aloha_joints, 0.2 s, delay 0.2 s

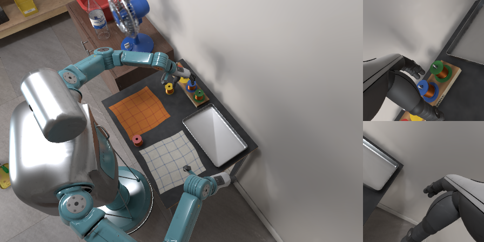R joints 75 56 -67 109 55 -73 46, 542 -256 211, 0 0 -100, 99 10 0, 96, tips 15 -12 123, 21 106 124, 4 106 125. L joints 49 50 -42 98 44 -68 32, 566 311 128, 0 0 -100, -100 5 0, 86, tips 15 4 125, 21 -97 126, 4 -97 126. Torso joints 325. Base. Camera 348 -457 1250, 12 44 -89, 96 -28 -2
[0.855, 0.876, -0.741, 1.710, 0.765, -1.194, 0.562, 0.90, 0.015, 0.004, 0.125, 0.021, -0.097, 0.126, 0.004, -0.097, 0.126, 1.316, 0.976, -1.161, 1.909, 0.954, -1.271, 0.809, 1.00, 0.015, -0.012, 0.123, 0.021, 0.106, 0.124, 0.004, 0.106, 0.125, 0.325, 0.000, 0.000, 0.000]

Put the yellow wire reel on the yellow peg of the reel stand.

[0.857, 0.873, -0.742, 1.707, 0.764, -1.195, 0.561, 0.90, 0.015, 0.004, 0.125, 0.021, -0.097, 0.126, 0.004, -0.097, 0.126, 1.315, 0.976, -1.162, 1.907, 0.953, -1.269, 0.808, 1.00, 0.015, -0.012, 0.123, 0.021, 0.106, 0.124, 0.004, 0.106, 0.125, 0.325, 0.000, -0.030, 0.173]
